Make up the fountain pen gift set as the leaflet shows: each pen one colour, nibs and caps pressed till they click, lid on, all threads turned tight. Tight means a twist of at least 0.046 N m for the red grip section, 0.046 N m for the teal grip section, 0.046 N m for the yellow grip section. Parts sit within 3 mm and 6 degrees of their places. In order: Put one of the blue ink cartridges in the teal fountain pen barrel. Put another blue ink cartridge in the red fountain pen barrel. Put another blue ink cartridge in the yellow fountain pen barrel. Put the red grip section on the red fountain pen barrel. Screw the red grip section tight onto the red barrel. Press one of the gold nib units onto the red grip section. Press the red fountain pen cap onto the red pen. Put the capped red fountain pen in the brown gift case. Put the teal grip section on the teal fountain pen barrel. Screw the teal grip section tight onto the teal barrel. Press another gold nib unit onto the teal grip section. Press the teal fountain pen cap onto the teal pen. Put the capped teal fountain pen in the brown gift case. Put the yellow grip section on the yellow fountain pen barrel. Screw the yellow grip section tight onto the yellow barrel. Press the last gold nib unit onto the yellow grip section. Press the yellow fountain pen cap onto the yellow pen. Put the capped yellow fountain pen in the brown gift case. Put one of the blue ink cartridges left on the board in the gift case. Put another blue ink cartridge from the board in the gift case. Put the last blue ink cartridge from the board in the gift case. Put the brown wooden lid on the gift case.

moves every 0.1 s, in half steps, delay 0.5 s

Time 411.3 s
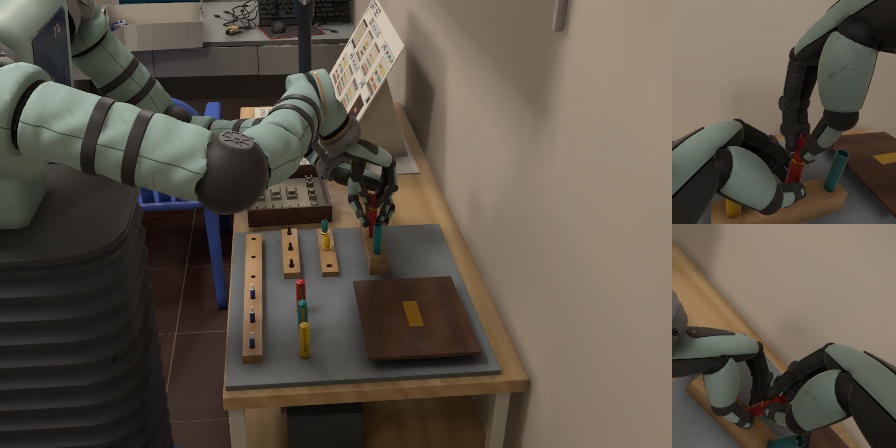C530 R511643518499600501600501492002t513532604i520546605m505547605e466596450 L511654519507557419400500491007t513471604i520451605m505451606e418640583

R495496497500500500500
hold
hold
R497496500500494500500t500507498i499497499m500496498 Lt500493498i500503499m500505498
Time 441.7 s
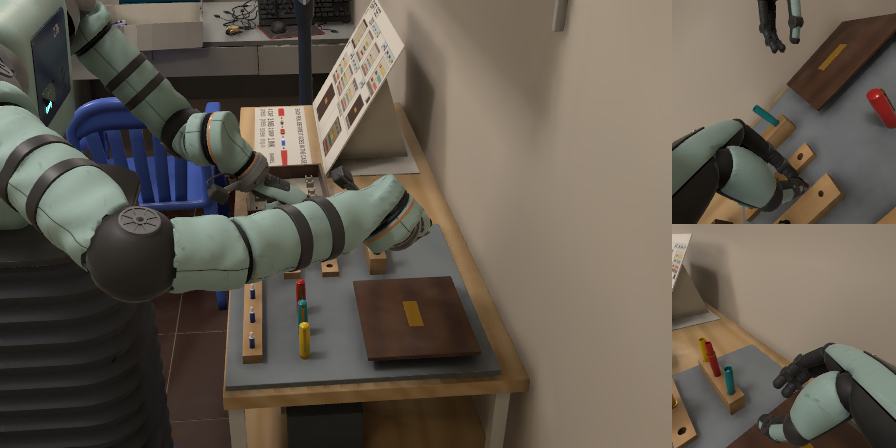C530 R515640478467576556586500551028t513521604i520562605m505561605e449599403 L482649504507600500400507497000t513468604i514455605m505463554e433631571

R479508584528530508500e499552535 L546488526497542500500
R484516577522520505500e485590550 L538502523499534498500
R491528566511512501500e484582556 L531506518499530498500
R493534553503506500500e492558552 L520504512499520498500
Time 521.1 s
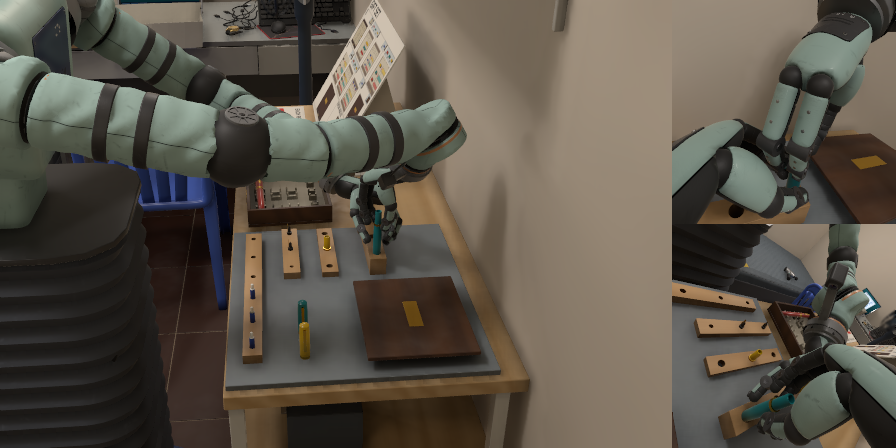C530 R513646505500600500443500582019t512523604i520555605m505555605e467592450 L513654506508557418400500491018t513476605i520445606m505445606e434624592

R496496498499550498500t500503500i500495500m500495500e495516436 Lt500499499i500507499m500502499
R497496497499584498500t500503500i500495500m500495500 Lt500495498i499503498m500503498
R496496495502600499500i500499500m500495500 Lt501488496i498504498m500505497
R496496495502604499500m500499500 Lt502482494i498506497m499508496
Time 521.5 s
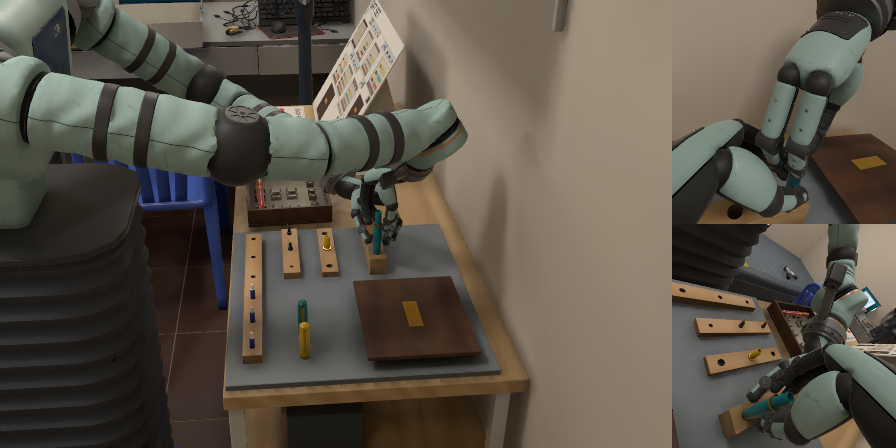C530 R514646505500600500444500583016t512525604i520553605m505553605e467592451 L513654506507557418400500491011t513473605i520449606m505449606e434624592

R497498500502602499500t501505499i499496499m500497498 Li498508497
R497496503502598499500t502510497i498493498m499494497
R494496502502596499500t503515495i498490497m499492496 Lm500509496
R496498501502598499500t503514495
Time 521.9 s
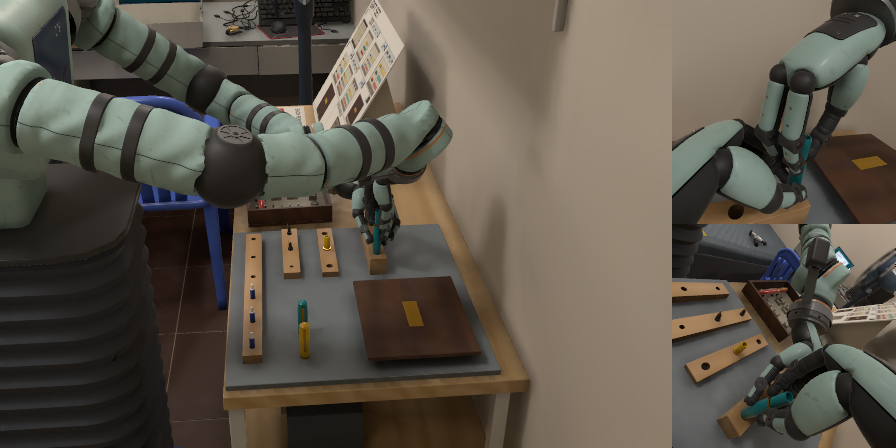C530 R513647505500600498487502599008t512528604i521549606m505548606e465594432 L513654506507557418400500491008t512472604i521452606m506451606e434623592

R498496501502600499500t504514495i498490496m500491496
R498496501500604497500i497490496
R498496501500604497500i497489496
R498496501499604498500t506513495m499494497
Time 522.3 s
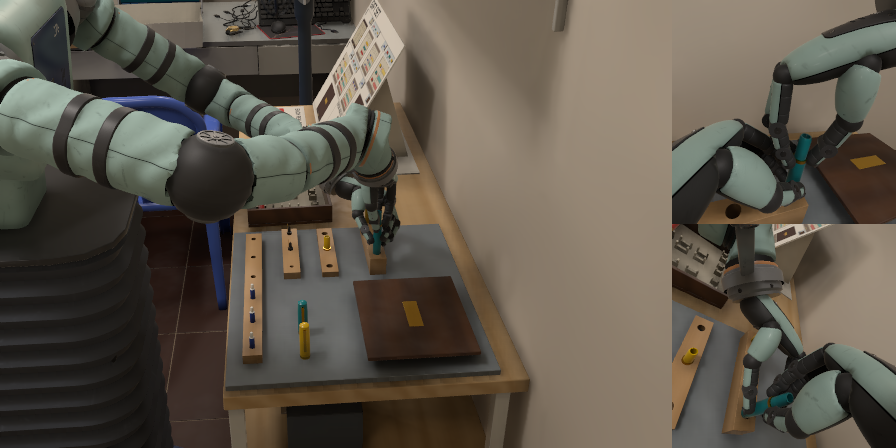C530 R513647505499600498559502580005t511530604i520548606m505547605e464587424 L513654506507557418400500491006t513470604i520452605m505451605e434623592

R498496501496604498500e511496590
R498496501496600498500t509512496
R498496501497568497500t506512496i497491496
hold
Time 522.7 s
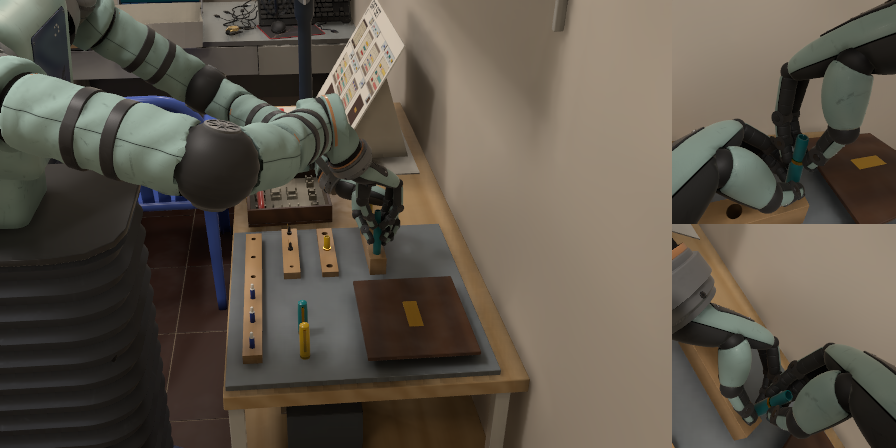C530 R513647505498600501599502516002t509532603i521547606m506544604e466588433 L513654506507557418400500491006t512470604i520453605m506451606e434623592

R497496500
R497496500500502500500
hold
Ri497491497m500495498 Lt503486495i499506498m499508496
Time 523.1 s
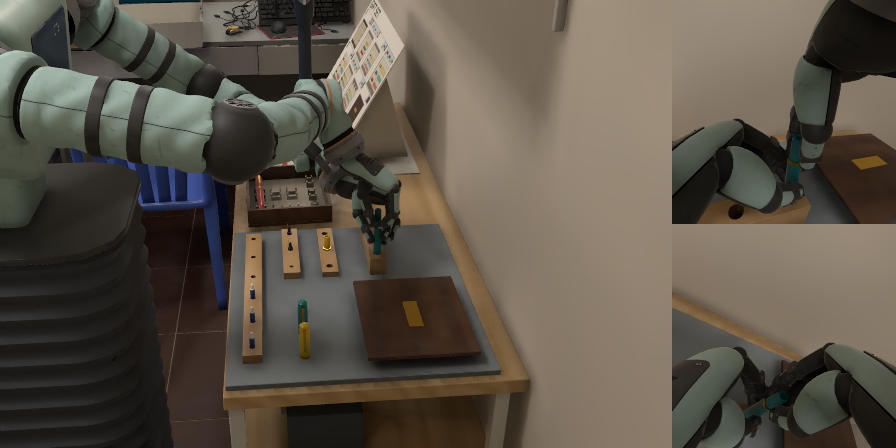C530 R513646505499600501584501445000t508533602i521546605m505542603e468587449 L513654506507557418400500491006t512470604i520453605m506451606e434623592

R498496501500494500500t506507498i498494498m500498499 Lt501494498i500502499m499504498
R498496501500490500500t506498501i499502500m501505501 L497496500t500501500i500499500m500499500
R497498500500492500500t506491502i500508500m500511501 Lm500499500
R497498500500494500500t506489502i500509500m500512501 Lt500502500i499499500m500499500
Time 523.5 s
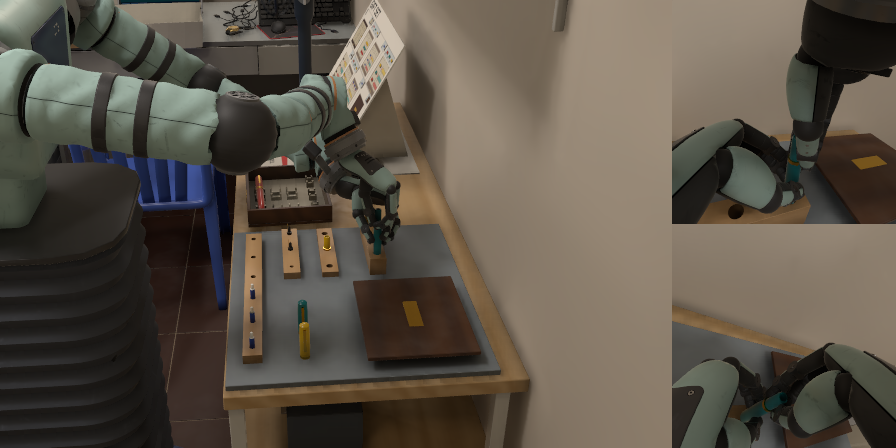C530 R513646505500600501580501440000t507534602i521546605m505542604e468587450 L513654506507557418400500491005t512470604i520453605m506451606e434623592

R498498501500464500500t505490502i500508500 Lt500502500i500498500m500498500
R497498500500424500500t503493501i500504500 Lt500505500i500495500m500496500
R496496495500402500500t500498500i500501500 Lt501504500i500495499m500497499
R496496495500396500500t499501500e488500421 Li500495499
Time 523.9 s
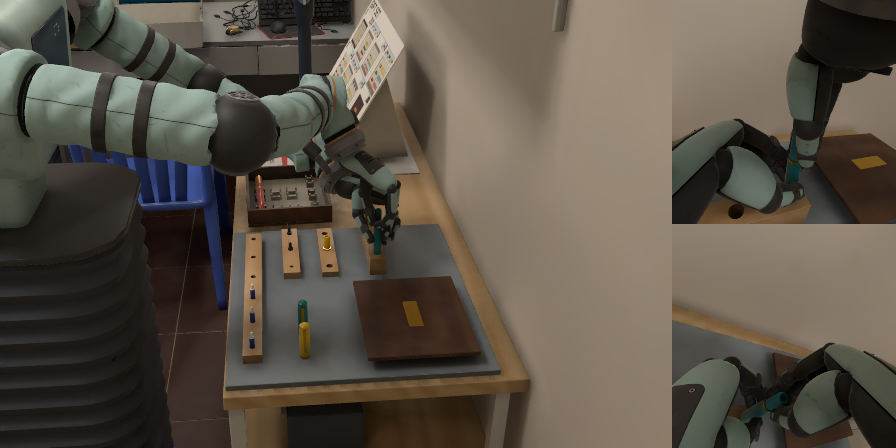C530 R513646505500600501583501444001t508533603i520548606m505545604e468587449 L513654506507557418400500491008t511471604i520451605m506449606e434623592

R497498497500396500500i500498500 Lt501501500i500496500
R499498498501396502500 Li500499501m499500500
R499498498501398502500
R499496498503400500500
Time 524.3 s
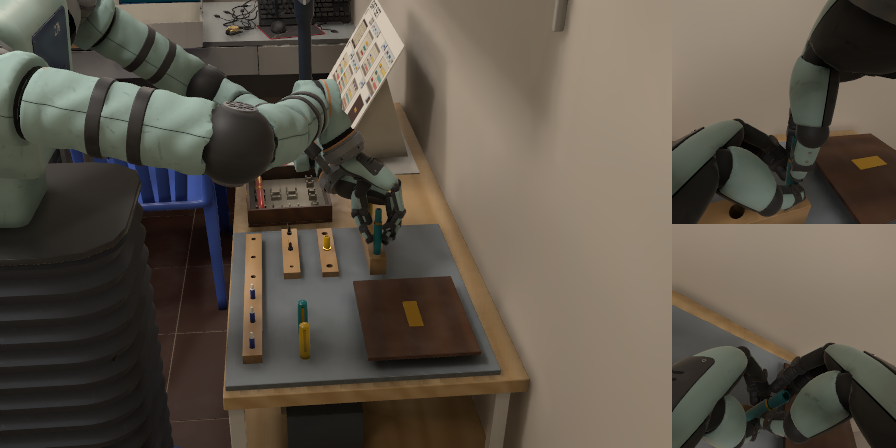C530 R513647505499600500598501480022t514522605i520557606m505555605e467589437 L513654506507557418400500491014t511474604i520448605m506446606e434623592

R502494499503402500500 Li500501500
R502494499503404500500
R500496500503402500500
R498496501501396502500 Li500501500
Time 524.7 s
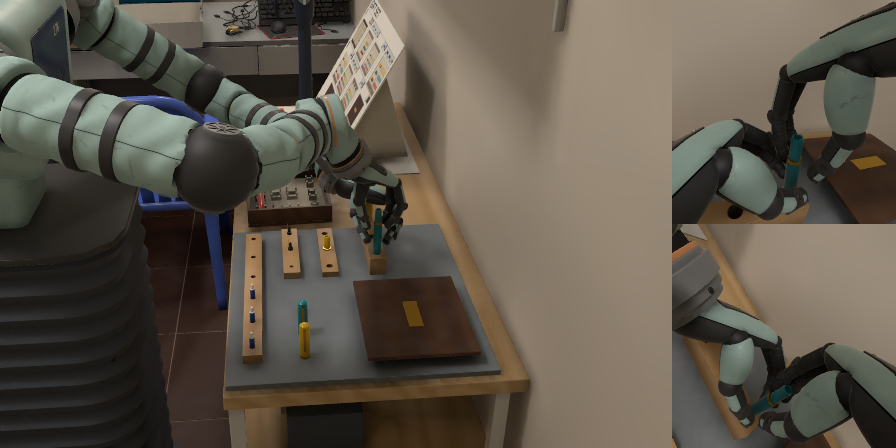C530 R512647505499600498583502556019t513523605i520555606m505555605e464587425 L513654506508557418400500491019t512476604i520444605m506445605e434623592

R497496503501396502500
R498496504501398502500
R497496503500424500500
R494496502500466500500
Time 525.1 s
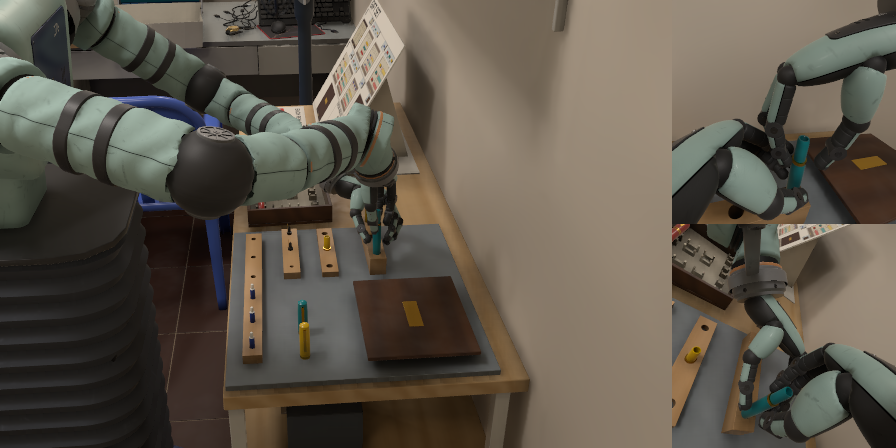C530 R513647504500600498523502597019t513523605i520555606m505555605e464591428 L513654506508557418400500491018t512476604i520445606m505445605e434623592

R494494500497492500500
hold
hold
hold
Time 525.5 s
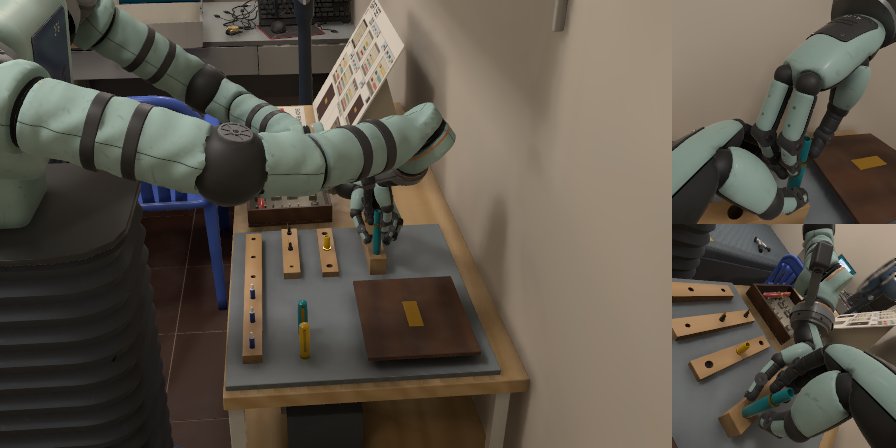C530 R514647505500600500449500586019t513523605i520555606m505555605e467593450 L513654506508557418400500491018t512476604i520446606m505445605e434623592

R496498498500502500500t500504500i500496500m500497500 Lt500497500i500504500m500503500
R495498497500506500500t500506500i500494500m500495500 L497498497498500501500t500496500i500506500m500505500
R495498497502508499500i500494500 Lt500496500i500506500m500505500
R496498498502514499500t500506500i500493500m500495500 Lt500496500i500506500m500505500
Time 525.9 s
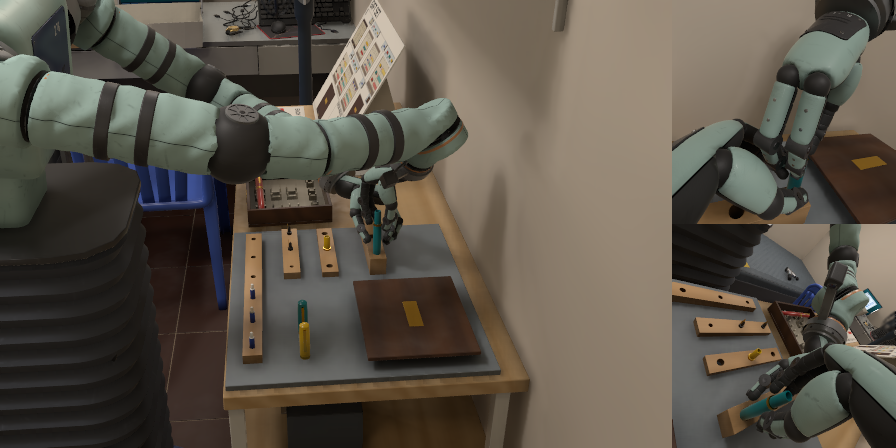C530 R513646505500600500442500581019t513523605i520555606m505555605e467592452 L513654506508557418400500491018t512476604i520446606m505445605e434623592

R496496498500548500500t500506500i500493500m500495500 Lt500496500i500502500m500505500
R496498498500584500500t500501499i500499499m500495500e491504400 L497496500t501498500i500503499m500501500
R497498497502600499500t500502499i499498499m500499500 Lt501492498i499506498m500503498
R497498497502602499500t502510497i498494498m500498499 Lt502487495i498509496m500506496
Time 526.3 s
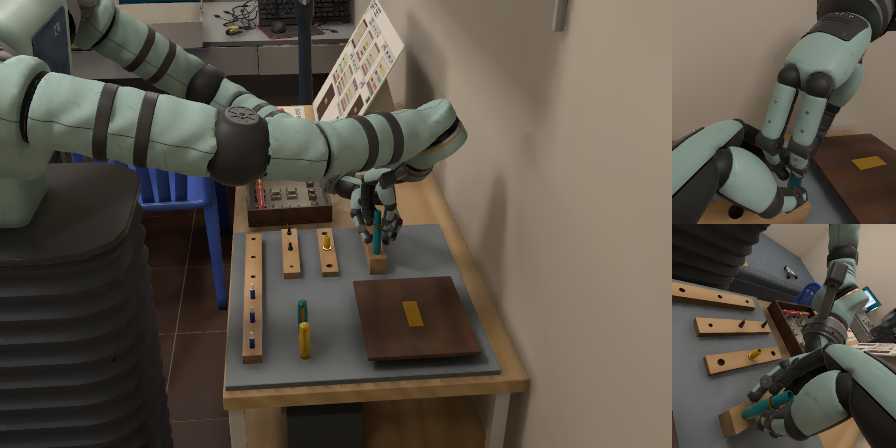C530 R513647505500600500444500583012t513527605i520551606m505552605e467593450 L513654506507557418400500491012t512474604i520450606m505448605e434623592

R496496498502600499500t503516495i498490497m500496497 Lt502485494i498510496m500508496
R496496501503596500500t503520493i498488496m500493496 Lt502489496i498508497m500505497
R495498504503592500500t504518493 Lt502491497i499507498m499504498
R497496503502592499500m499492496
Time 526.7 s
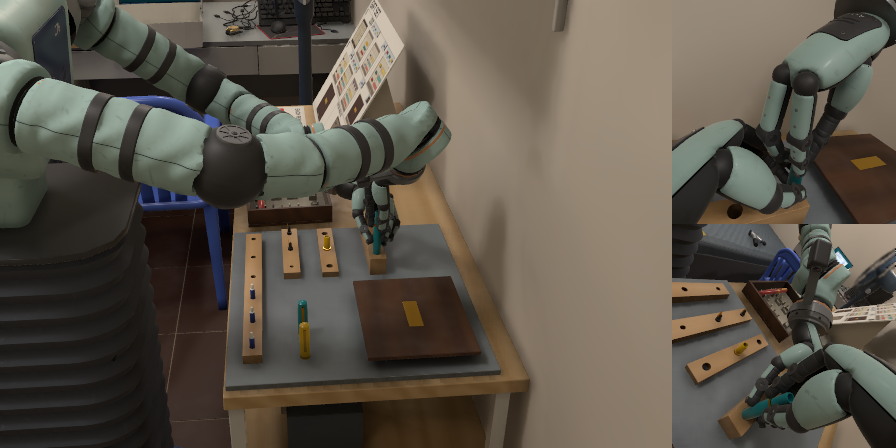C530 R513647505500600498487502599007t512529605i521547606m505548606e465592431 L513654506507557418400500491009t512472605i520451606m505451606e434623592

R498496501502596499500t506516494i496492496m499490495
R498496501502602499500t508515495i496492497
R498496501499604498500
R501496502497604497500
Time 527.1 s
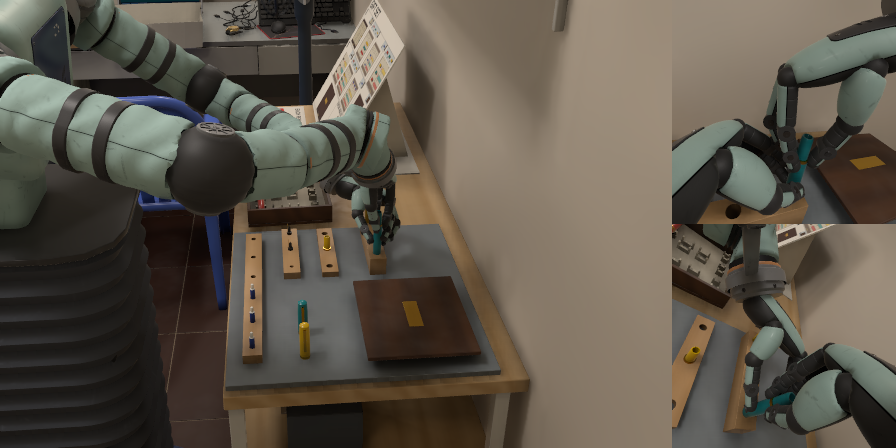C530 R513647504499600499558501581003t510532604i522545606m505549605e464584424 L513654506507557418400499491006t512471604i520452606m506451605e434623592

R500496503497604497500e513494589 Lt503492498i498508497m500507497
R498496501497604500500t510515494
R497494500497576500500 Lt504491497i497510496m500507497
R497494500497534500500
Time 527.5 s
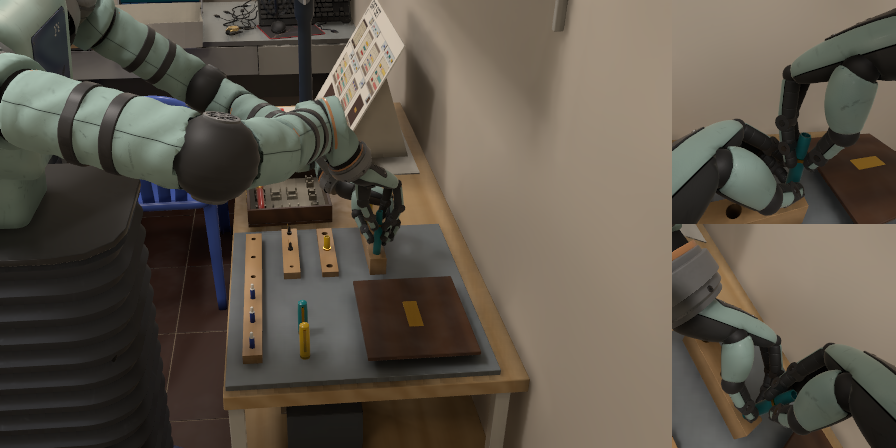C530 R512647505499600501598501520001t508534604i521545606m505549605e466586432 L513654506507557418400500491006t512470604i521452606m505450605e434623592

Rt510515494i499496498 Lt504490497
Lt504488496i497511496m499507497
Rt511515494i499497498m500487493 Li497511495
R499496498
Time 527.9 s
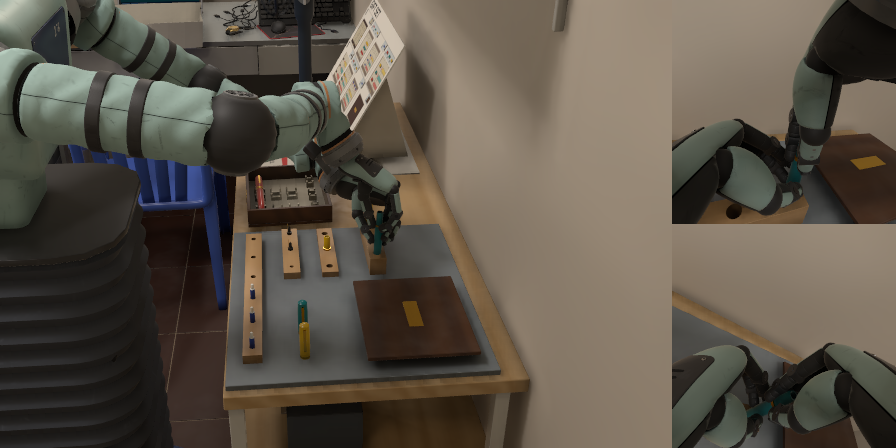C530 R513647505500600501585501447000t509533604i520541605m505550606e468585449 L513654506507557418400500491006t511470604i521451606m505451605e434623592

hold
R500496497m498488494
Rt501512496i499497499m498487494
Rt497514494
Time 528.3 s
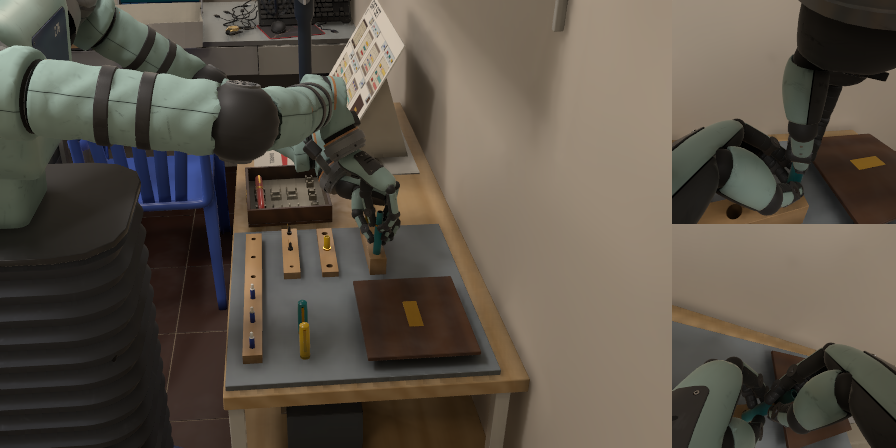C530 R513647505500600500580500440000t510534604i520541604m505551606e469584451 L513654506507557418400500491005t512469603i520451606m505451605e434623592

Rm500489495
Rt498515494
Rt499511496i499498499m499492497 Lt503491497i499508497m500504498
Rt500504499i500499500m499497499 Lt501497499i500502499m500501499
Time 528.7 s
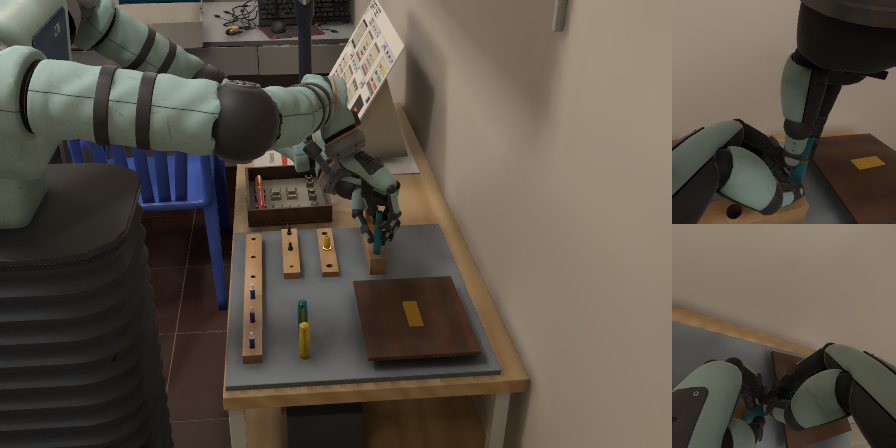C530 R513647505500600500580500440000t517534604i520540604m505551605e469584451 L513654506507557418400500491005t512470604i520451606m504452605e434623592

R497494500t501500500i500501500m499500500 L497494503t500501500i500499500m500499500
Rt501499500i500501500m500501500 Lt500501500i499499500m500498500
Rt501499499i500502499m500502499 Lt500502500i499498500m500498500
R499494498t501499499i500503500m500502499 Lt500502500i500498500m500497500
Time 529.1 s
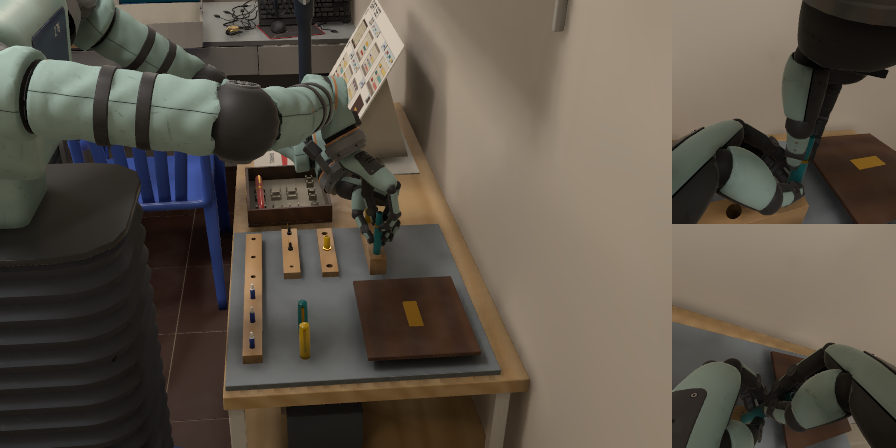C530 R513646505500600500580500440000t515533604i519539604m506550606e469584451 L513654506507557418400500491005t512470604i519451606m504452605e434623592

R499490498t500495500i502510501m500506499 L497492505t500506500i500492499m500493500
R496472498t499489500i502518501m500512499 L496482520t500509500i500491499m500490500
R497452497502498499500t498486500i500523500m500517498 L489470533504500499500i500492500
R498440489507488499500t498488500i499517500m500509500 L473456542516500500500
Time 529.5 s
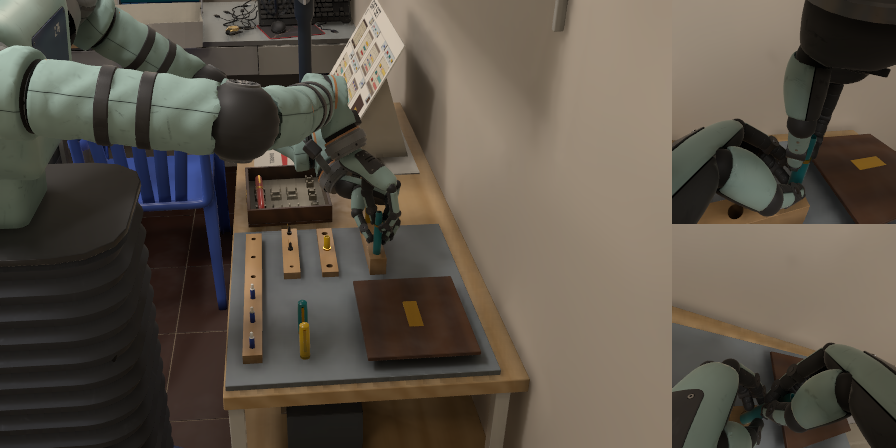C530 R513646505500600500580500440003t515531605i520541604m505552606e469584451 L513654506507557418400500491009t512472604i520449606m505451605e434623592

R499440477514476501500t498493500i499508501m500501501 L460450542525498502500
R500462463525462502500i499501501m500496501 L459452535528500502500t501501501m501499501
R504488452534450500500 L464458528527500501500
R505498451534450500500 L470468520523500502500
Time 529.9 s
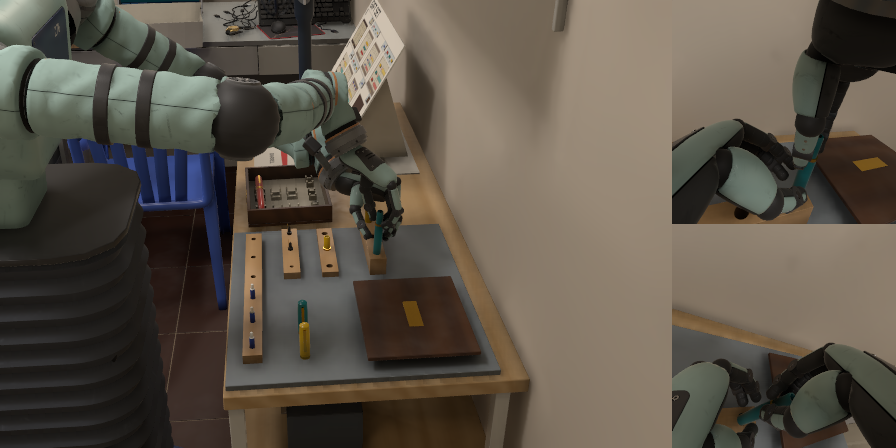C530 R513642505500600500580500440020t515525604i521553604m505560605e469581449 L512652509507557418400500491023t512478604i519442605m505443605e433621597

R503498455530456498500i500499500 L478474514517500501500
R504498465527462498500 L487484509
R502500472523468499500 L494494505503502500500
R500500479517474498500
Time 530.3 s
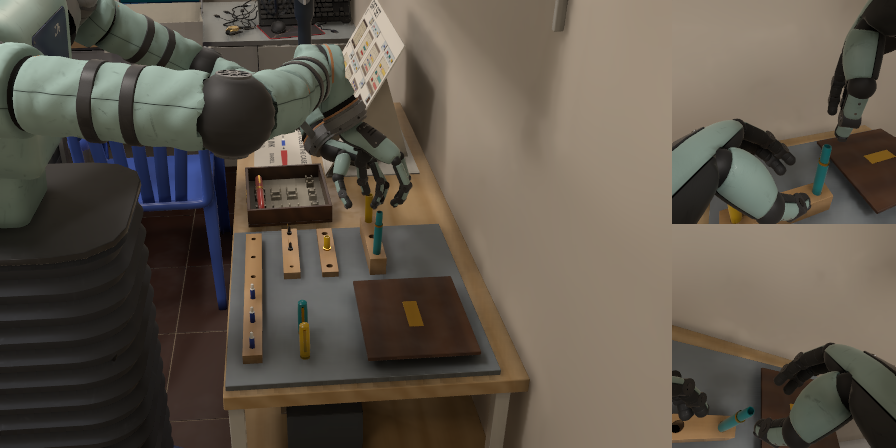C530 R513633500499599515592507460037t513515604i520565605m505565605e466581428 L505642519508571430401501490030t512482604i520439606m505439605e432615607

R500498484513482500500
R501498492508490501500
hold
hold
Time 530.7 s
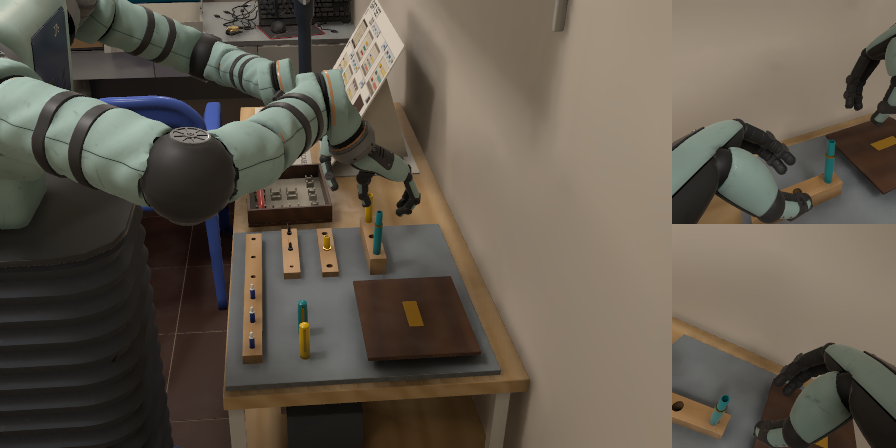C530 R514632491492594534599511494036t513515604i520564605m505564605e457586411 L501639522508578438401502490030t513482605i520439606m506439606e432612609

hold
hold
hold
R494498502
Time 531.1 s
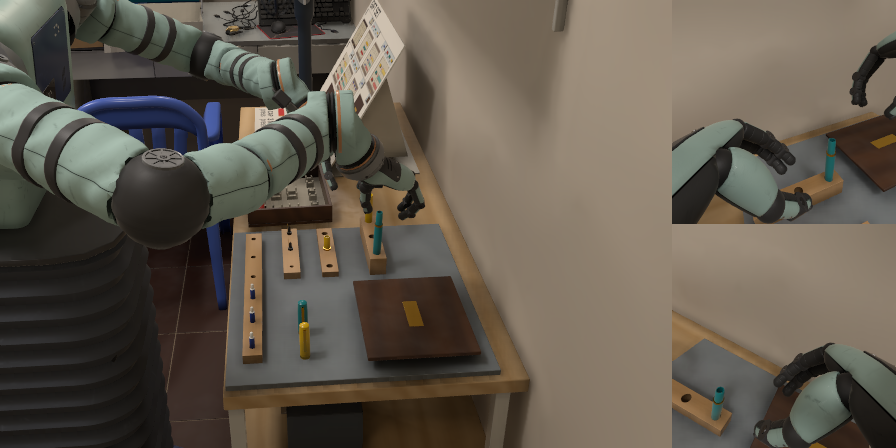C530 R515632488488591540599510506036t513515604i520563605m505564605e455587407 L501639522508578438400502490030t513482605i520439606m506439606e433612609

hold
hold
hold
Lt500502500i500499500m500501499
Lt500508501i499491501m499510493
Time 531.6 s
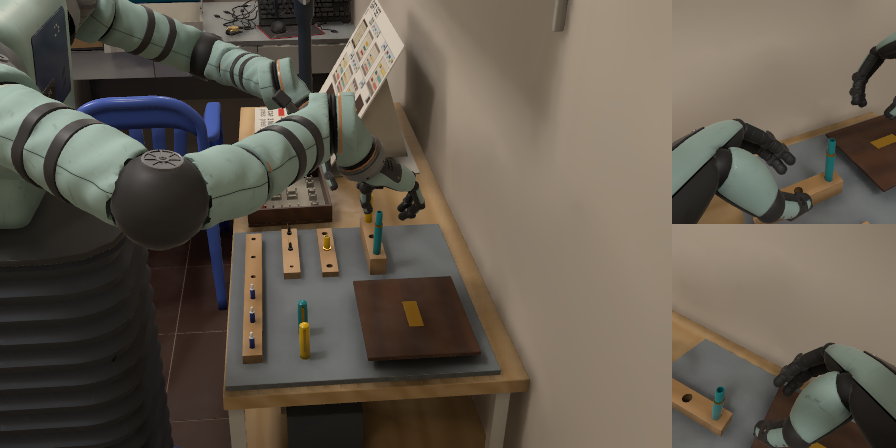C530 R514633489488591541599510506036t513515604i520563605m505564605e455587407 L501639522508578438400502490030t513482605i520439606m506439606e433612609

Lt500518501i497481501m499519481
Lt500524499i495476498m499522466
Lt500522498i495481497m500513467
Li497489497m500505478
Li497495498m501501490
Lm501501495
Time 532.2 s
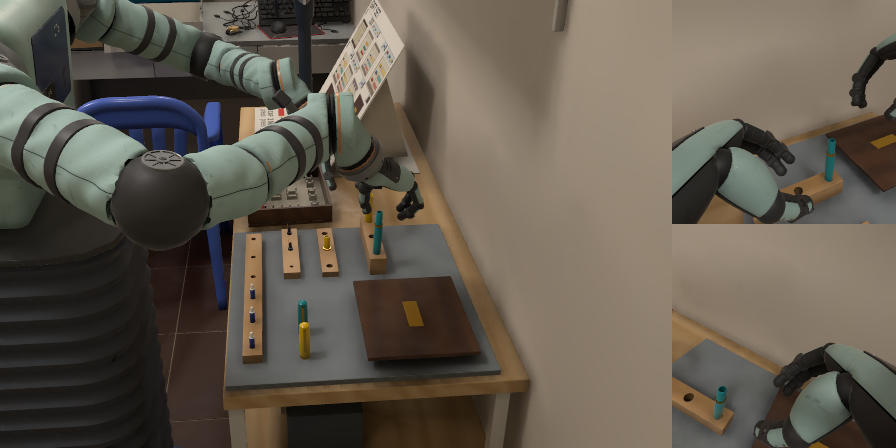C530 R514633489488591541599510506036t513515604i520563605m505564605e455587407 L501639522508578438400502490036t513489606i519430607m505449598e433612609

Li499499500
hold
hold
R499498498500498500500 L494498500503500500500t500498501i500501501
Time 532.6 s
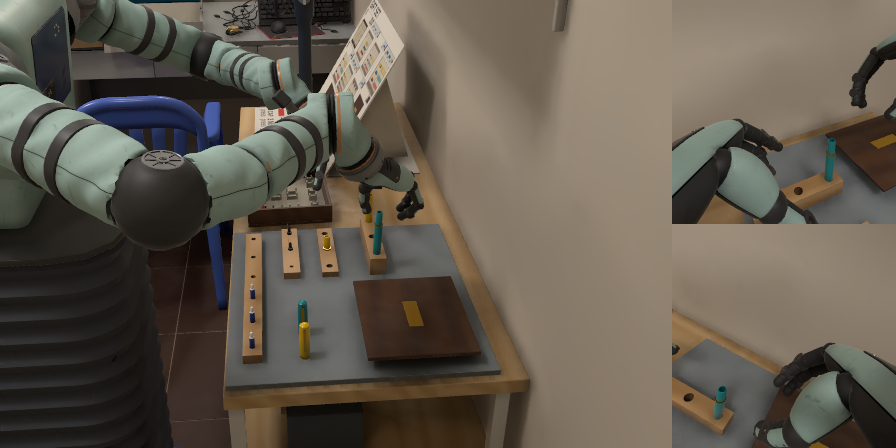C530 R514633489488591541599510506036t513515604i520563605m505564605e455587407 L501639522508578438400502490060t513510604i514412604m505462566e433612609

R499504490506490500500 L480500501514498501500t500490501i500506502
R500512482514478501500 L460504503530498501500t500484501i500512502e513482500
R501516473521468500500 L440508504547498502500t500488501i500512501
R503518466524464498500 L427512507558498503500t500491500i500510499
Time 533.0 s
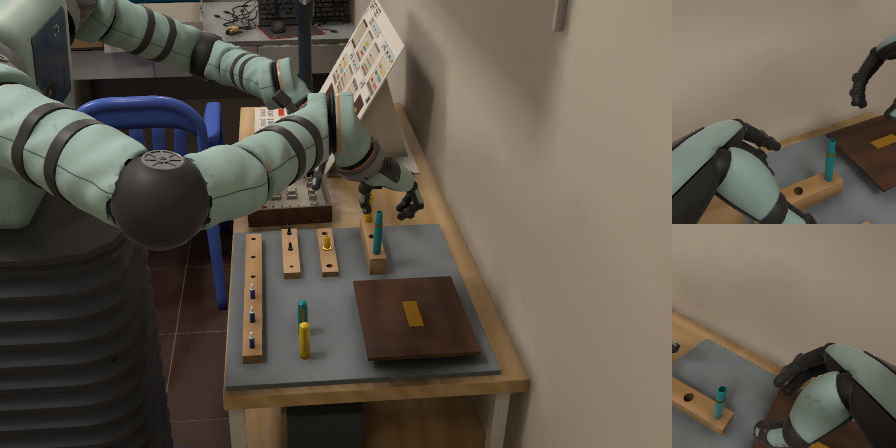C530 R514633489488591541599510506036t513515604i520563605m505564605e455587407 L501639522508578438400502490061t513510603i513410604m506463563e433612609

R505518466524464498500 L421514510564498503500i500505498
R505516472521468497500 L426520508561498503500t500499498i500506499
R502512480519474497500 L447536506544500502500t500495499i500510500
R501508486514482498500 L470550505525500502500t500490500i500513500
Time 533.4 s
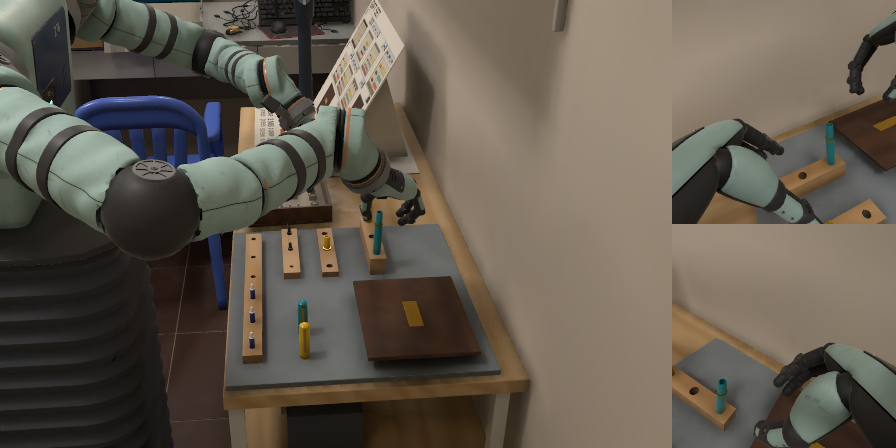C530 R514635485481586546597510523036t513515604i520563605m505564605e451590403 L493641524508590456401504489043t512498605i513422607m506463563e435609608

R499502496507490499500 L485548505t500489500i500512500
L494536502504500502500t500489500i500505500e496510495
R497498503 L497518503t500491500i500504500
L498504501t500498499i500505499
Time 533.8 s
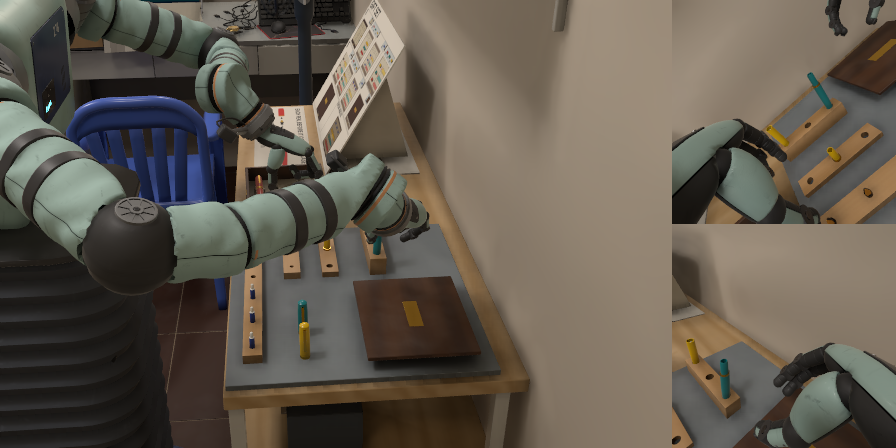C530 R515639479470578555589502546036t513515604i520563605m505564605e448598402 L479647527508600495401507491034t513494605i513431605m506463563e440610601

Lt500500499i500502500
Lt500499500i500501500
Lt501492499i501505499m500500499
Lt500500501i499500500m499500500
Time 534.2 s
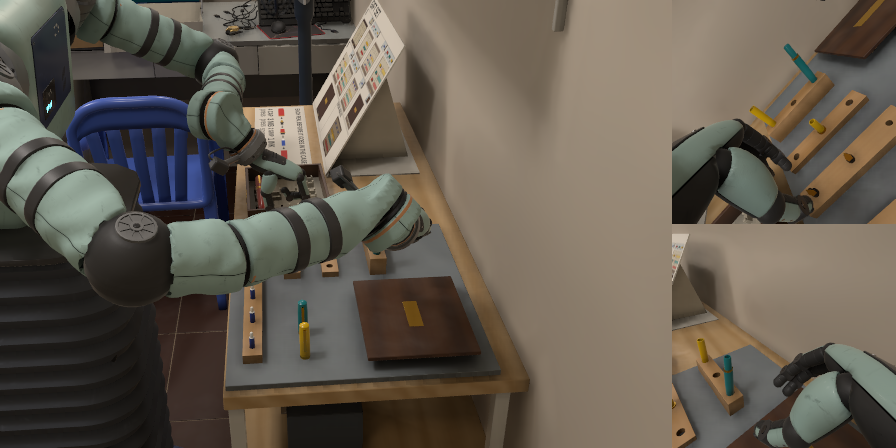C530 R516640478468577556587500550036t513515604i520563605m505564605e448601403 L477655528507600501401507491016t513481605i513441605m506463562e439613599

Lt500499500i500502500
L497496503i499497501
hold
hold
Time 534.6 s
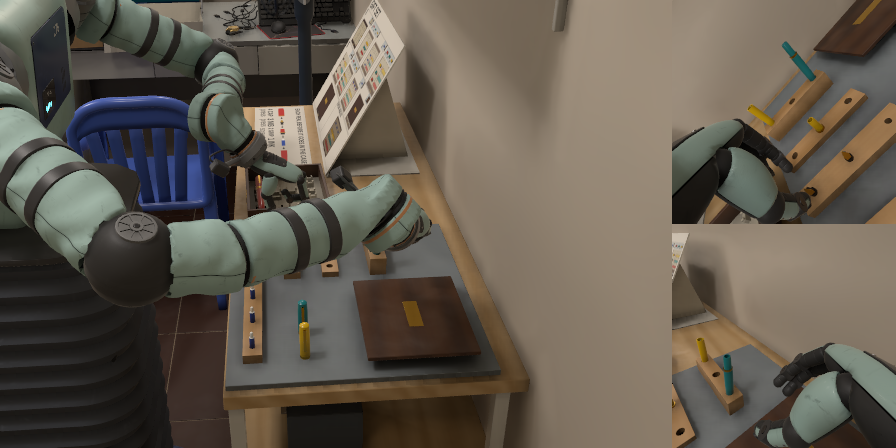C530 R516640478468577556587500550036t513515604i520563605m505564605e448601403 L477656528507600501401507491012t513479604i513444605m506463562e439613599

L497506503
L497512503499498498500
L497514503
L497516503
L498514501
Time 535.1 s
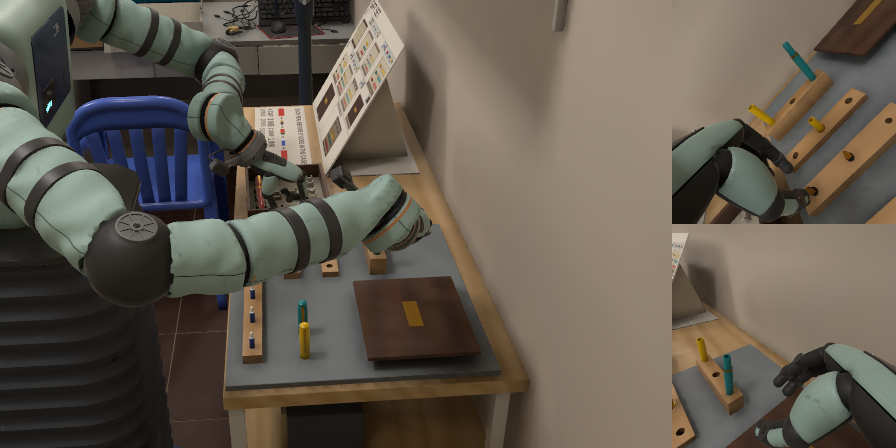C530 R516640478468577556587500550036t513515604i520563605m505564605e448601403 L477655528507600501401507491012t513478604i513444606m505463562e439613599

L498510501
L498508501
L498506501
L496502501
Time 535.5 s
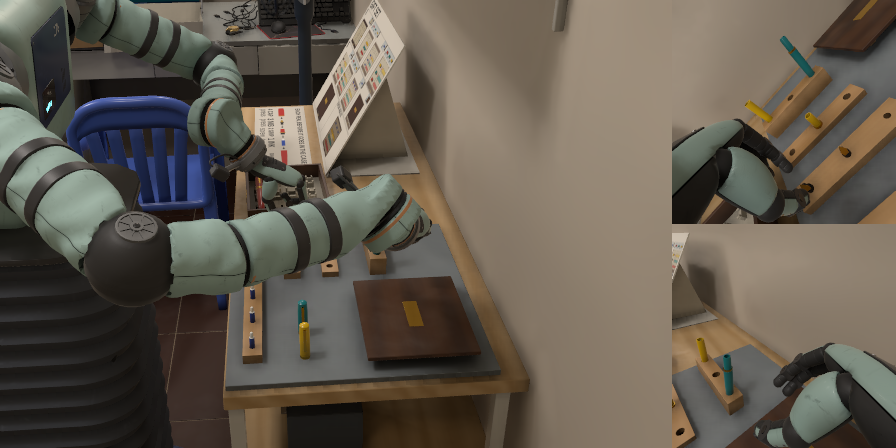C530 R516640478468577556587500550036t513515604i520563605m505564605e448601403 L477659528507600500401507490012t513478604i513443606m505463562e437615600

hold
L498498501
hold
Lt500498501i500504500
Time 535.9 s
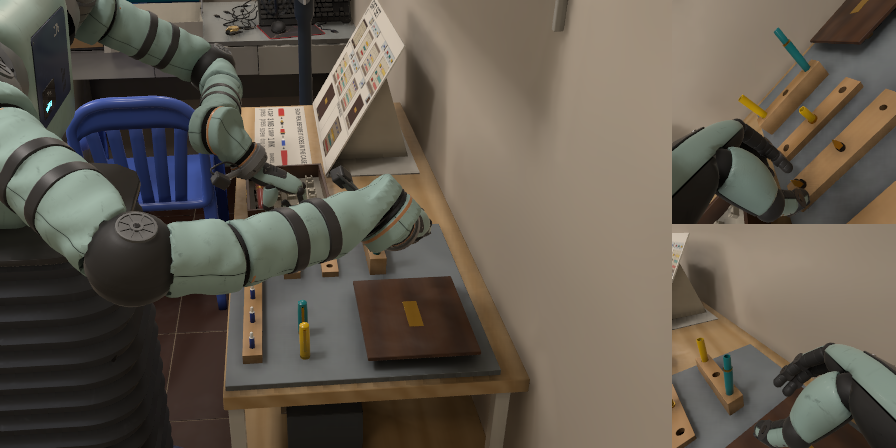C530 R516640478468577556587500550036t513515604i520563605m505564605e448601403 L477662528507600500401507490012t513478604i513443606m505463562e437615600

Lt500496500i501506500
Lt500495500
Lt500494500i501506500
Li500505500
Lt500496500
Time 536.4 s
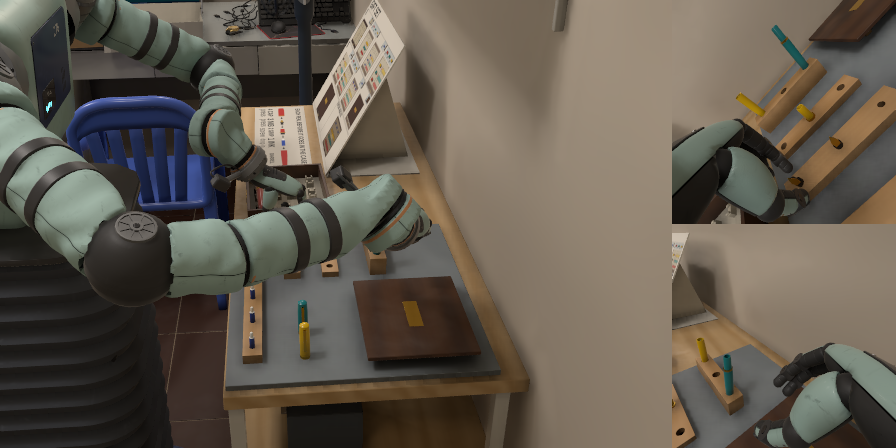C530 R516640478468577556587500550036t513515604i520563605m505564605e448601403 L477662528507600500401507490011t513478604i513444606m505463562e436616600

Lt500498499i500503499
Lt500493498i501507498m501500499
Lt501490497i502510496m501500497
Lt501490497i502511496
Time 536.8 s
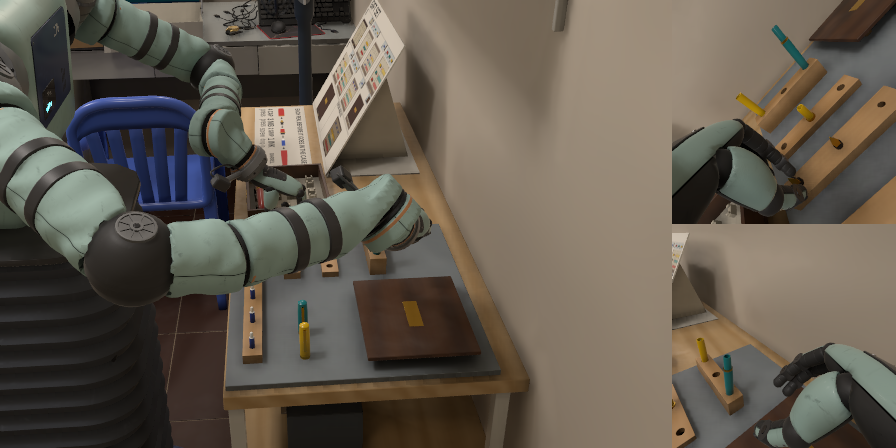C530 R516640478468577556587500550036t513515604i520563605m505564605e448601403 L477662528507600500401507490002t513472605i514451606m505463562e436616600

Lm500500497
Lm500500497
hold
Rt500503500i500498500m500497500 L497494500t501490497m500500497
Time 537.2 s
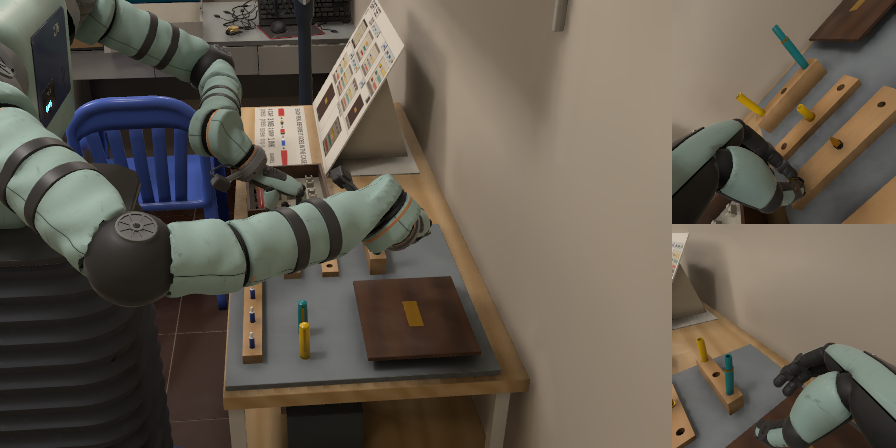C530 R516640478468577556587500550036t513515604i520563605m505564605e448601403 L477662528507600500401507490000t513469604i514455605m505463561e436616600

Ri500499500m500498500 L498476501
Rt500508499i500496500m500496499 L500454500e514480501
Rt500501500i500499500m500499500 L508436493500508500500m500500498e523464502
R497496503501502502500t500506499i500496500m500496499 L524426485501520502500
R495496510508510503500t500498500i501500500m500500501 L546432471501538502500t501492497i501508497m500500498
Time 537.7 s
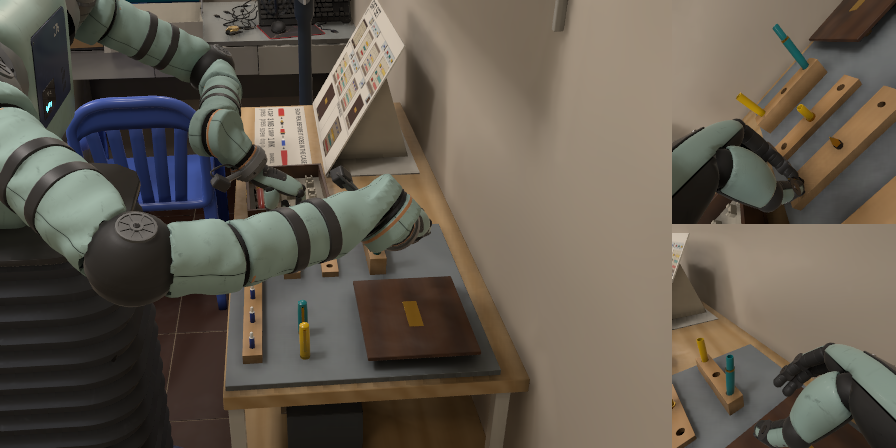C530 R516640478468577556587500550036t513515604i520563605m505564605e448601403 L477662528507600500401507490000t513469604i514456605m505463557e437616599

R493496519518522506500i500501500 L567440458500554500500m500499498
R492494531529534509500i500501500 L577442452500560500500t501493497i501507497
R488496542536542511500 L577444452500560500500
R489506554536542511500 L573452456497558500500t501491497i501509497
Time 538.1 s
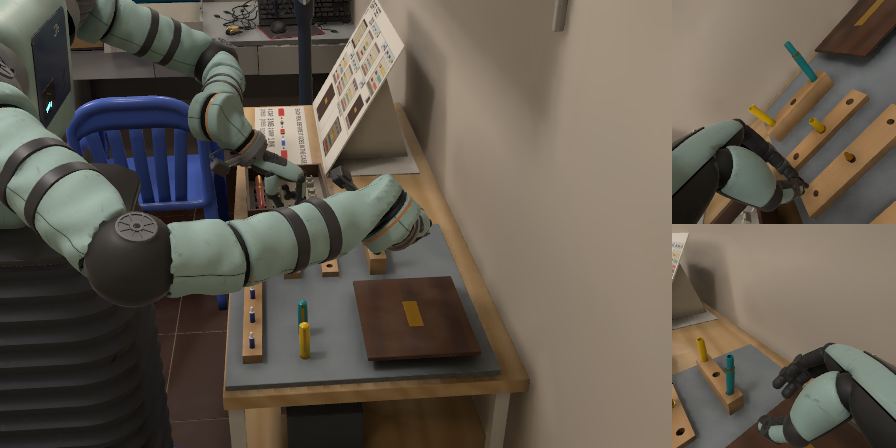C530 R516640478468577556587500550028t513520604i520561605m505561605e448601403 L479651527507600500400507495000t513468604i514456605m506463555e441608600

R487518564532538510500 L567462461497552500500
R487526564521522506500 L558480466497544497500
R487530559 L549500471497538497500i502509496
R491530548 L537508479499530498500
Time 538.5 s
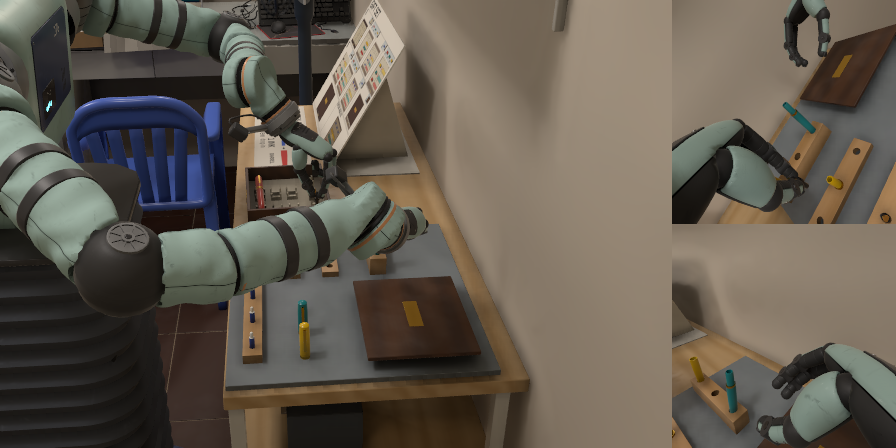C530 R515639484477564573595499531030t513519604i520561605m505561606e443604401 L494639517506600499406505534000t513469604i514455605m506462553e448596596

R493522535 L527506485499522498500t501492498i501508497
R496510517 L513502491499512498500t502491497i501508497
R497500505
hold
